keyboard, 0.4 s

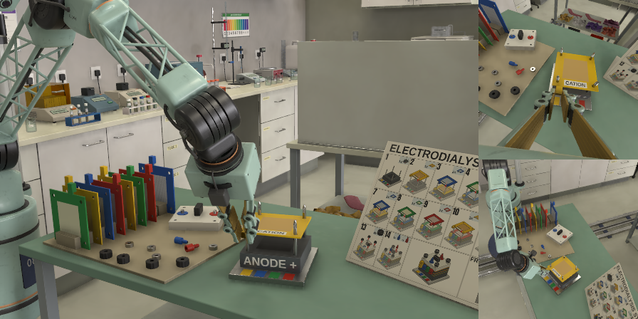R -4 430 1133, 16 82 56, 96 1 -29, 16. Base. Camera 1397, -1 23 97, 100 3 0

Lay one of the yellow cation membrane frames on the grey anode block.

> f36 x5
